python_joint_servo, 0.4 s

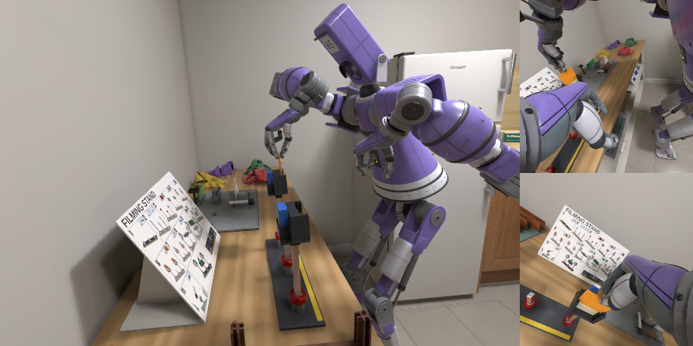R joints 134 -1 -94 94 73 -98 108, 471 116 1119, 4 -1 -100, 96 -27 4, 0, tips 16 39 124, 24 52 126, 7 53 125, -10 43 56. L joints 6 61 46 131 116 -100 -19, 260 290 1071, -22 -13 -97, -50 87 0, 29, tips 15 -16 124, 15 -78 125, 7 -43 74, -10 -40 66. Torso joints 452. Base. Camera 738 925 1283, -24 -94 -25, -96 26 -6
right.servo_j([2.342, -0.022, -1.634, 1.639, 1.278, -1.709, 1.886])
right.gripper.move(0.000)
right.move_thumb(0.016, 0.039, 0.124)
right.move_index(0.024, 0.052, 0.126)
right.move_middle(0.007, 0.053, 0.125)
right.move_ring(-0.010, 0.043, 0.056)
left.servo_j([0.102, 1.068, 0.805, 2.280, 2.026, -1.745, -0.332])
left.gripper.move(0.029)
left.move_thumb(0.015, -0.016, 0.124)
left.move_index(0.015, -0.078, 0.125)
left.move_middle(0.007, -0.043, 0.074)
left.move_ring(-0.010, -0.040, 0.066)
torso.move(0.452)
base.move(0.000, 0.000, 0.000)

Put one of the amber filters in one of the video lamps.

right.servo_j([2.325, -0.023, -1.647, 1.652, 1.262, -1.703, 1.903])
right.move_thumb(0.017, 0.050, 0.120)
right.move_index(0.022, 0.045, 0.123)
right.move_middle(0.006, 0.047, 0.123)
left.move_thumb(0.014, -0.015, 0.124)
left.move_ring(-0.010, -0.040, 0.065)
